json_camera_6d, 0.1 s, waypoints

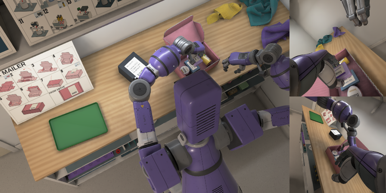R 415 -128 1338, -1 36 93, -93 -35 12, 31, tips 15 24 124, 23 70 125, 6 70 125, -10 40 67. L 260 -200 1447, -1 37 93, -81 54 -22, 42, tips 15 -18 124, 24 -75 125, 6 -75 125, -10 -42 56. Base. Camera 1367, 1 -36 -93
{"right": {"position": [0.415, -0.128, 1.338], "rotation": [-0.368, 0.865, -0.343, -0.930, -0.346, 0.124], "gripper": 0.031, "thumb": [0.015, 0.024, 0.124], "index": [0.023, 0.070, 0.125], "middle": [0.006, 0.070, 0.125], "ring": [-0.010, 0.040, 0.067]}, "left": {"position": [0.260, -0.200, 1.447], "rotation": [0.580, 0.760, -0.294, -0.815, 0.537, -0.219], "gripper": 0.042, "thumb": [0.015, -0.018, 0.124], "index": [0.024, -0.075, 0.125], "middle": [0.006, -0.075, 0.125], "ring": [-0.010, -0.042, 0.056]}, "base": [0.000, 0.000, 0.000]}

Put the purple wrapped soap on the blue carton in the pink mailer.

{"right": {"position": [0.415, -0.128, 1.339], "rotation": [-0.368, 0.865, -0.343, -0.930, -0.346, 0.124], "gripper": 0.031, "thumb": [0.015, 0.024, 0.124], "index": [0.023, 0.070, 0.125], "middle": [0.006, 0.069, 0.125], "ring": [-0.010, 0.040, 0.067]}, "left": {"position": [0.258, -0.188, 1.477], "rotation": [0.579, 0.760, -0.294, -0.815, 0.537, -0.217], "gripper": 0.028, "thumb": [0.018, -0.048, 0.116], "index": [0.023, -0.059, 0.122], "middle": [0.005, -0.060, 0.121], "ring": [-0.010, -0.042, 0.056]}, "base": [0.000, 0.000, 0.000]}
